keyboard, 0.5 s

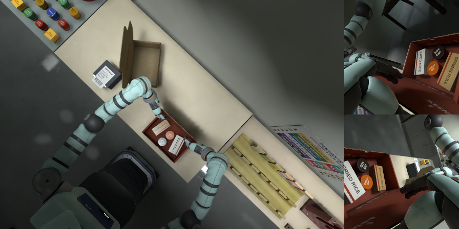R 105 1106 -56, 5 95 32, -93 -7 37, 76, tips 13 -5 104, 18 84 106, 4 84 106. L -61 1108 107, 31 95 4, -36 8 93, 76, tips 12 5 104, 18 -84 105, 4 -84 105. Base. Camera 2084, 0 100 8, 100 0 0

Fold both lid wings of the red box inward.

R> d1 f1 x1
